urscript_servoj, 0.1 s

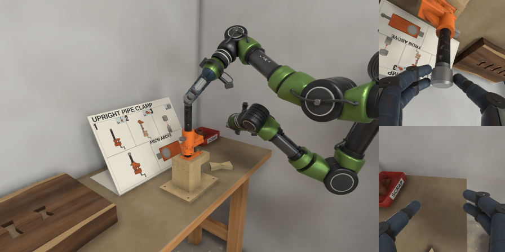R joints 6 9 120 -52 -83 154, 473 -463 160, -27 -80 -53, -95 32 -1, 66, tips 0 -42 146, 12 41 147, -12 41 147. L joints -48 75 43 -58 -111 -59, 688 -241 345, 61 -7 -79, 10 100 -1, 33, tips 0 26 145, 12 -24 146, -12 -24 146. Torso joints 495. Base. Camera 611 558 528, 9 -94 -33, -100 -10 1
servoj([0.0992, 0.1556, 2.1004, -0.9020, -1.4468, 2.6895]) # right
rq_move(122) # right
set_thumb([0.000, -0.042, 0.146]) # right
set_index([0.012, 0.041, 0.147]) # right
set_middle([-0.012, 0.041, 0.147]) # right
servoj([-0.8408, 1.3055, 0.7579, -1.0090, -1.9410, -1.0330]) # left
rq_move(189) # left
set_thumb([0.000, 0.026, 0.145]) # left
set_index([0.012, -0.024, 0.146]) # left
set_middle([-0.012, -0.024, 0.146]) # left
set_torso([0.495])
set_base([0.000, 0.000, 0.0000])

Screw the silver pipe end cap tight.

rq_move(121) # right
set_index([0.012, 0.042, 0.147]) # right
set_middle([-0.012, 0.042, 0.147]) # right
rq_move(207) # left
set_thumb([0.000, 0.017, 0.143]) # left
set_index([0.012, -0.018, 0.145]) # left
set_middle([-0.012, -0.019, 0.145]) # left
set_base([0.000, 0.000, 0.0002])
